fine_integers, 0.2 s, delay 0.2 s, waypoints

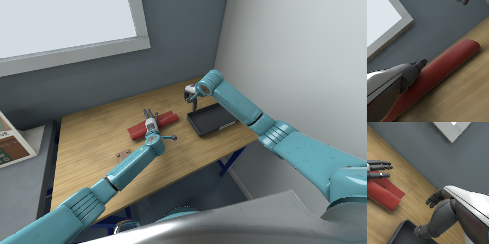R 592 -147 952, 5 1 -100, 97 23 5, 64, tips 15 7 124, 21 86 126, 4 86 125. L 575 58 825, 48 1 -88, -85 -25 -46, 30, tips 56 -103 76, 26 -143 97, 4 -154 102. Base. Head -12 52. Camera 125 -15 1409, 61 -12 -78, -20 -98 0
59206,-14733,95169,19329,24327,631,6395,1493,715,12449,2127,8616,12560,367,8602,12503,57473,5849,82490,-21967,16970,-5438,3045,5571,-10315,7578,2646,-14349,9667,416,-15371,10154,0,0,0,-2023,9003

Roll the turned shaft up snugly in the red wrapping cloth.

59265,-14717,95260,19329,24331,638,6350,1507,748,12431,2140,8616,12530,370,8608,12498,54333,5472,84490,-21989,17019,-5294,3000,5771,-10315,7478,2644,-14298,9699,401,-15273,10235,-12,-17,-3,-2030,9003
